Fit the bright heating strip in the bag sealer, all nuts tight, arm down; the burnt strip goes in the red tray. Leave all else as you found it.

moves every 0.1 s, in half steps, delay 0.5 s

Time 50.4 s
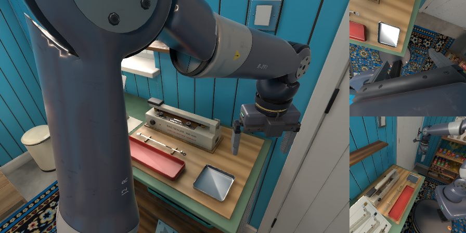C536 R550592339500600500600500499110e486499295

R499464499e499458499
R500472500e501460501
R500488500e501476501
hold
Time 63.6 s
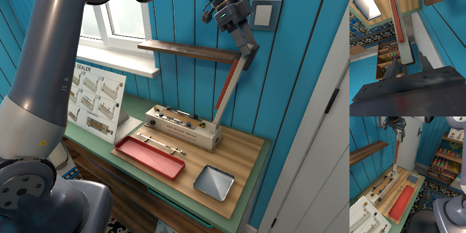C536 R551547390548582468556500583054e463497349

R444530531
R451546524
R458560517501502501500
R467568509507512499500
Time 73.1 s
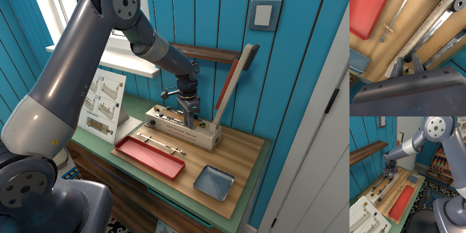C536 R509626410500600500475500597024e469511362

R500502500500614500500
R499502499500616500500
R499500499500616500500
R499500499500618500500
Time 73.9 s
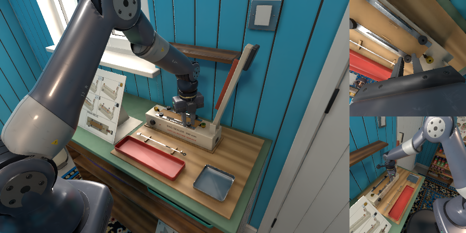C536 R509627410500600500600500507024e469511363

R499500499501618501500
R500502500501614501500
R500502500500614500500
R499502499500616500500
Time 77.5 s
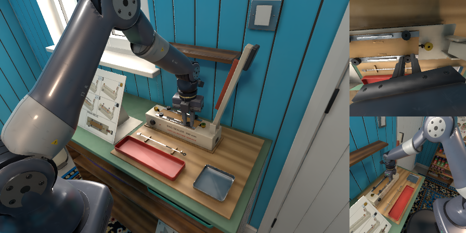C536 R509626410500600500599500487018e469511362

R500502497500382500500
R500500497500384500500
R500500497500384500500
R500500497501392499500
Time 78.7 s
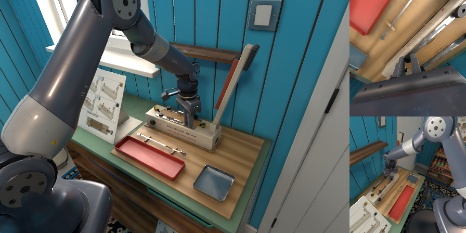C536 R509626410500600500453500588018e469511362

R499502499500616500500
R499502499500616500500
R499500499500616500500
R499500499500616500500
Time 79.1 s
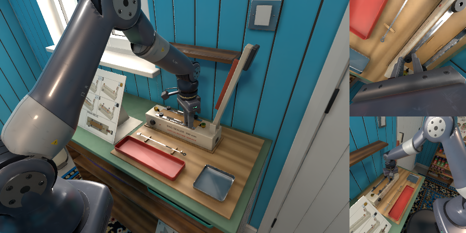C536 R509626410500600500474500597024e469511362

R499502499500616500500
R500502500500616500500
R500502500500616500500
R499500499500616500500
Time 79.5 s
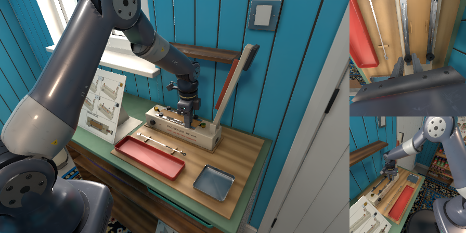C536 R509626410500600500557500582024e469511362

R499500499500616500500
R499502499501616501500
R499502499501618501500
R500502497500616500500
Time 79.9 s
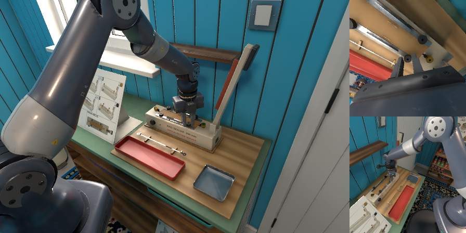C536 R509626410500600500600500508024e469511362

R499500499500616500500
R499500499500616500500
R499500499500618500500
R500502500500616500500
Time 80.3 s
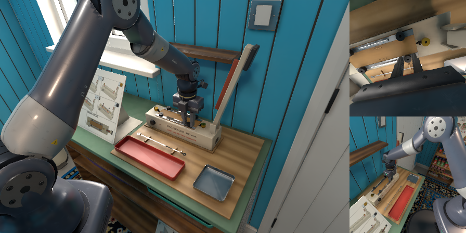C536 R509626410500600500569500428024e469511362

R500502500500616500500
R499502499500614500500
R500500497501616499500
R500500497501616499500
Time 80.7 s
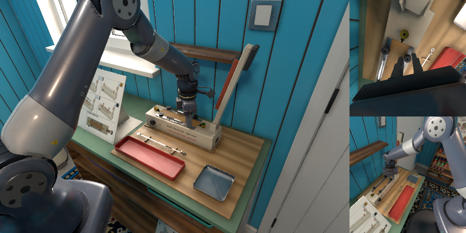C536 R509626410500600500487500401024e469511362

R499502499500618500500
R499502499500608500500
R499502499500566500500
R499500499500524500500
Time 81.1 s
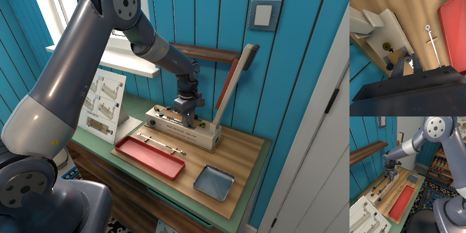C536 R509626410500600500415500447024e469511362

hold
hold
R500502500500482500492
R500502500500460500500
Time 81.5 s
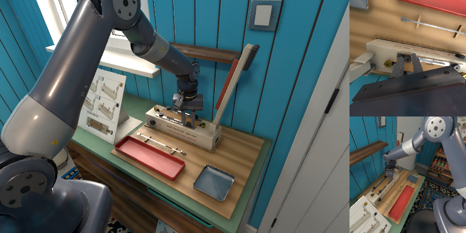C536 R509626410500600500403500526024e469511362

R499502499500426500500
R500500497500398500500
R500500497500386500500
R500500497500384500497
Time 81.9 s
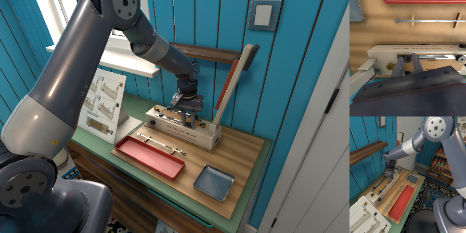C536 R509626410500600500404500528024e469511362

R499500499500384500500
R499500499500384500500
R499500499500384500500
R500500497500384500500
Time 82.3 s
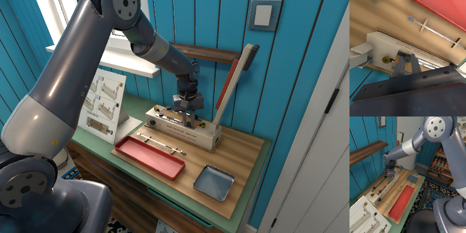C536 R509626410500600500406500467019e469511362

R500500497500384500500
R500500497500384500500
R500500497500384500500
R499500499500384500500
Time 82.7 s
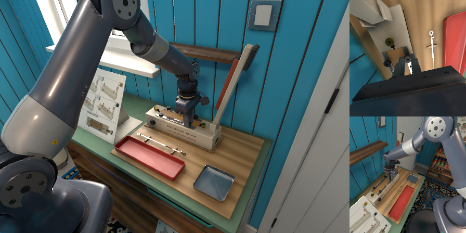C536 R509626410500600500466500406019e469511362

R499500499500384500500
R500500497500384500500
R500500497499384499500
R500500497499382499500
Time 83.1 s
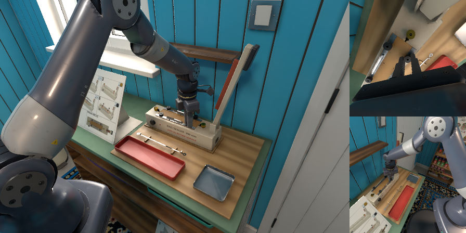C536 R509626410500600500552500414019e469511362

R499500499500382500500
R499500499500386500500
R500500497500384500500
R500500497500382500500
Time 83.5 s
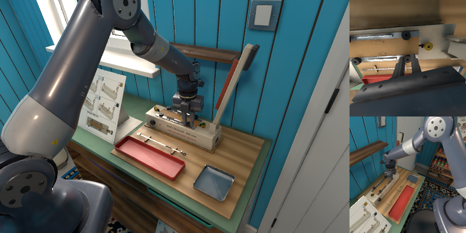C536 R509626410500600500599500485019e469511362

R500500497500384500500
R500500497501386499500
R499500499501382499500
R499500499499390499500
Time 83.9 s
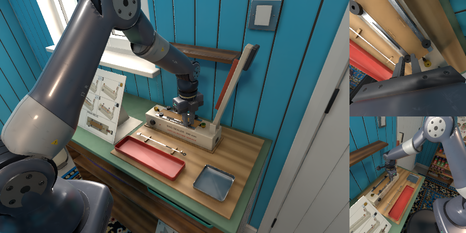C536 R509626410500600500573500568019e469511362

R500500497499434499500
R500502497500476500500
hold
hold
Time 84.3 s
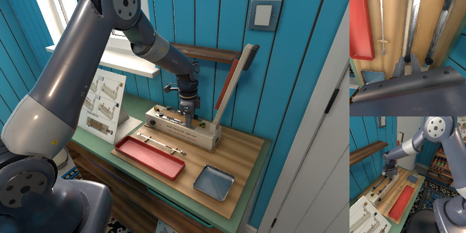C536 R509626410500600500493500600019e469511362

R499502499500520500505
R499502499500542500500
R499500499500572500500
R499500499500602500500
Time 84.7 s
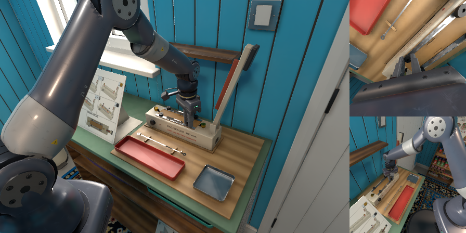C536 R509626410500600500453500588018e469511362

R499500499500614500500
R499502499500616500500
R500502500500616500500
R501502499500616500500
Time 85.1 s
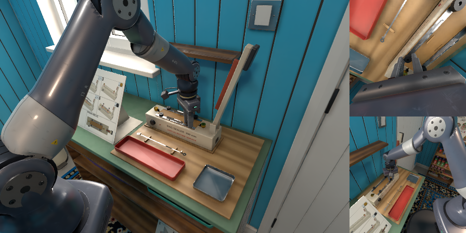C536 R509626410500600500474500597023e469511362

R500500497500616500500
R499500499500616500500
R499500499500616500500
R499502499500616500500
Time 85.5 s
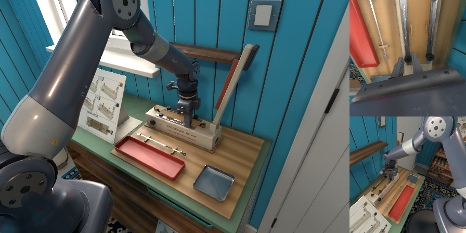C536 R509626410500600500557500582023e469511362

R499502499500616500500
R499502499500616500500
R499500499500616500500
R499500499500616500500
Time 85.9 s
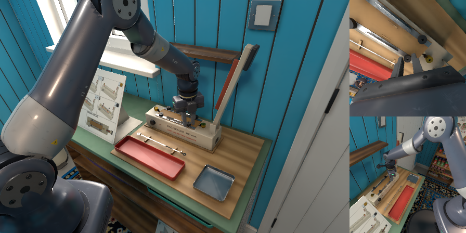C536 R509626410500600500600500507023e469511362

R500502500500618500500
R500502500501618499500
R499502499501618499500
R499500499500616500500
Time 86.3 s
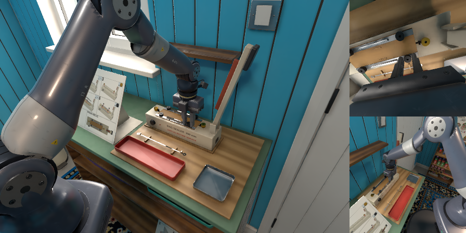C536 R509626410500600500569500428023e469511362

R500500497501616501500
R500502497500616500500
R499502499500616500500
R499502501500616500500
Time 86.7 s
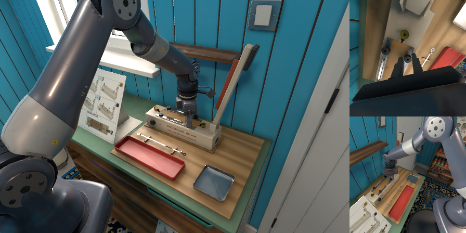C536 R509626410500600500487500401023e469511362

R499500499500616500500
R500500497500608500500
R500500497501566499500
hold
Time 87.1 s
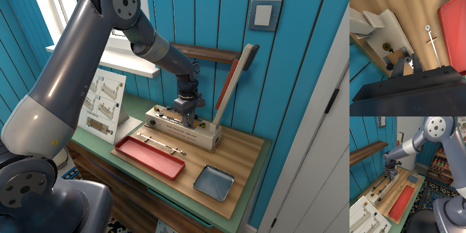C536 R509626410500600500415500448023e469511362

R499502499500502500500
hold
R500502500500498500492
R500500500500482500500
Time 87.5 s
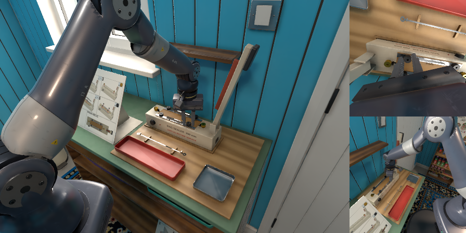C536 R509626410500600500403500526023e469511362

R499500499500460500500
R499500499500428500500
R499500499500400500500
R499500499500388500500
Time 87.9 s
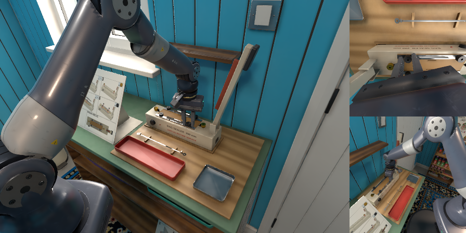C536 R509626410500600500405500530023e469511362

R499500499500384500500
R499500499500384500500
R499500499500384500500
R499500499500382500500
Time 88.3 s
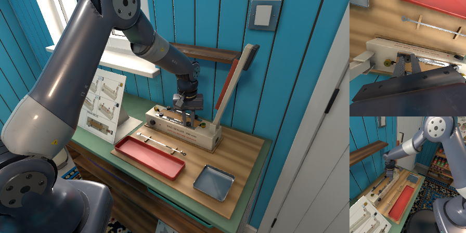C536 R509626410500600500401500489019e469511362

R499500499500382500500
R499500499500382500500
R499500499500382500500
R499500499500384500500
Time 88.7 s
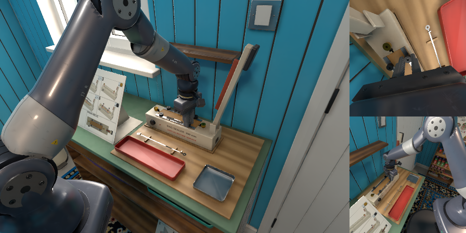C536 R509626410500600500446500416018e469511362

R499500499500386500500
R499500499500382500500
R499500499500382500500
R499500499500384500500
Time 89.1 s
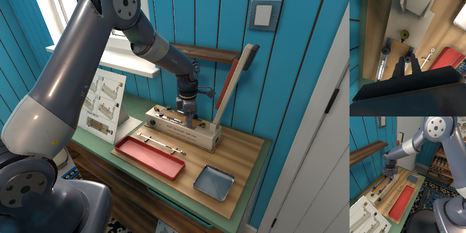C536 R509626410500600500532500405018e469511362

R500500497500384500500
R500500497500384500500
R500500497500384500500
R500500497500384500500
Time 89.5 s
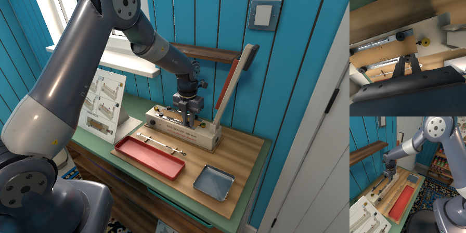C536 R509626410500600500593500464018e469511362

R500500497500384500500
R500500497501384499500
R500500497501384499500
R500500497499384499500
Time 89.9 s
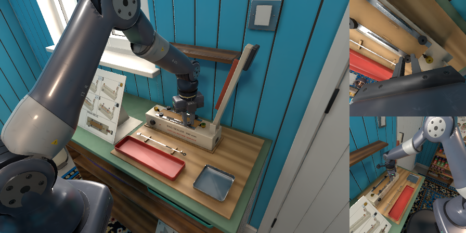C536 R509626410500600500586500551018e469511362

R500500497499392499500
R500500497500432500500
R499500499500478500500
hold
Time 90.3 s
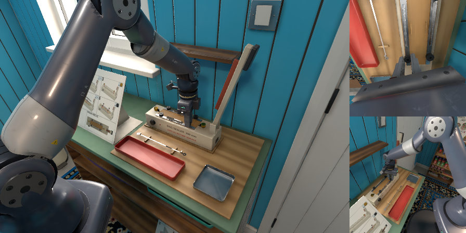C536 R509626410500600500515500599018e469511362

hold
R500500497501518499505
R501500499500540500500
R500502500500574500500
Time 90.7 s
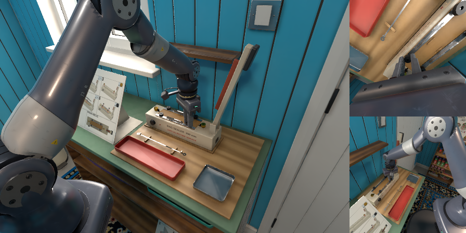C536 R509626410500600500454500589018e469511362

R499502499500602500500
R499502499500614500500
R499500499500616500500
R499502499500616500500
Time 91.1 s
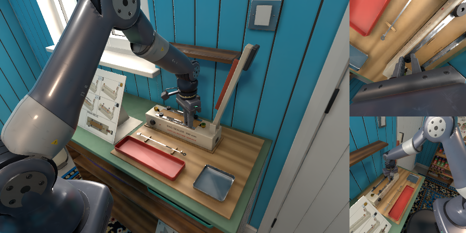C536 R509626410500600500462500593023e469511362

R499502499500614500500
R499502499500618500500
R499500499500616500500
R499500499500616500500
